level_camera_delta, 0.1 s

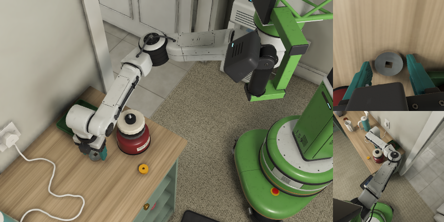R -261 1058 545, 0 100 0, -95 0 32, 63. Base. Camera 1080, 0 82 57, 100 0 0

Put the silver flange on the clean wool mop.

R500506500500500500500
